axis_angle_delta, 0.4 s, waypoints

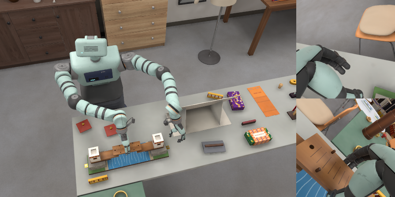R 678 87 118, -1 0 -100, 100 -2 -1, 54, tips 13 8 105, 18 74 105, 3 74 105. L 727 363 194, 4 -38 -92, -62 -73 27, 42, tips 13 -12 104, 18 -66 105, 3 -66 105. Base. Camera 1390 32 1445, -61 16 -78, 25 97 0

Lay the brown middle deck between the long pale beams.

right position: 0.0 0.1 -0.8; rotation: -0.99 -0.11 0.01 1.5; gripper: 3.9; thumb: 0.2 2.5 -0.4; index: -0.1 -1.6 -0.1; middle: 0.0 -0.9 -0.1
left position: 0.0 0.0 0.0; gripper: 4.2; thumb: 0.0 0.0 0.0; index: 0.0 0.0 0.0; middle: 0.0 0.0 0.0
base: 0.0 0.0 0.0
